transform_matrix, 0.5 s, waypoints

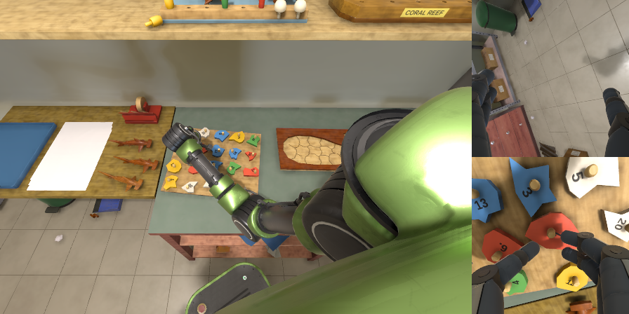R 604 -159 66, 0 0 -100, -68 73 0, 26, tips 0 -22 145, 12 21 146, -12 21 146. L 189 526 2, 59 14 -80, -72 -36 -60, 126, tips 0 75 145, 12 -74 147, -12 -74 147. Base. Head -32 56. Camera 93 -37 819, 47 -30 -83, -53 -85 0
right matrix: -0.733 -0.680 -0.005 0.604 -0.680 0.733 0.000 -0.159 0.003 0.004 -1.000 0.066; gripper: 0.026; thumb: 0.000 -0.022 0.145; index: 0.012 0.021 0.146; middle: -0.012 0.021 0.146
left matrix: 0.365 -0.720 0.590 0.189 -0.924 -0.357 0.136 0.526 0.113 -0.595 -0.796 0.002; gripper: 0.126; thumb: 0.000 0.075 0.145; index: 0.012 -0.074 0.147; middle: -0.012 -0.074 0.147
base: 0.000 0.000 0.000
head: -0.557 0.977

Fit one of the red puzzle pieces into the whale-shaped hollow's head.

right matrix: -0.740 -0.673 -0.004 0.605 -0.673 0.740 0.000 -0.158 0.003 0.002 -1.000 0.050; gripper: 0.017; thumb: 0.000 -0.017 0.145; index: 0.012 0.016 0.146; middle: -0.012 0.016 0.146
left matrix: 0.365 -0.720 0.590 0.188 -0.924 -0.357 0.136 0.526 0.112 -0.595 -0.796 0.002
